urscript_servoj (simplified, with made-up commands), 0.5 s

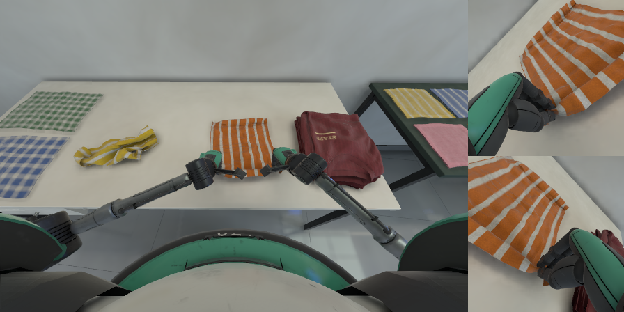R joints -4 39 -28 126 6 -66 39, 383 -160 839, 3 0 -100, 99 11 3, 0, tips 14 39 124, 21 50 126, 2 48 125, -13 47 122, -27 49 109. L joints 21 37 -61 121 -1 -76 65, 376 62 829, 3 0 -100, -100 7 -3, 0, tips 16 -39 125, 22 -52 126, 3 -48 125, -13 -47 122, -28 -49 109. Torso joints 327. Base. Head 0 54. Camera 93 0 1370, 54 0 -84, 0 -100 0
right: servoj([-0.0745, 0.6858, -0.4851, 2.2028, 0.1096, -1.1584, 0.6859])
right: rq_move(255)
right: set_thumb([0.014, 0.039, 0.124])
right: set_index([0.021, 0.050, 0.126])
right: set_middle([0.002, 0.048, 0.125])
right: set_ring([-0.013, 0.047, 0.122])
right: set_little([-0.027, 0.049, 0.109])
left: servoj([0.3724, 0.6529, -1.0689, 2.1036, -0.0144, -1.3338, 1.1272])
left: rq_move(255)
left: set_thumb([0.016, -0.039, 0.125])
left: set_index([0.022, -0.052, 0.126])
left: set_middle([0.003, -0.048, 0.125])
left: set_ring([-0.013, -0.047, 0.122])
left: set_little([-0.028, -0.049, 0.109])
set_torso([0.327])
set_base([0.000, 0.000, 0.0000])
set_head([-0.0006, 0.9487])

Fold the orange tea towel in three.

right: servoj([0.1593, 0.6367, -0.4929, 2.1179, 0.2733, -1.2976, 0.5994])
right: set_thumb([0.019, 0.075, 0.105])
right: set_index([0.019, 0.028, 0.115])
right: set_middle([0.005, 0.039, 0.120])
left: servoj([0.5136, 0.6003, -0.9919, 2.0574, 0.1758, -1.4310, 1.0294])
left: set_thumb([0.019, -0.077, 0.106])
left: set_index([0.019, -0.029, 0.115])
left: set_middle([0.005, -0.040, 0.120])
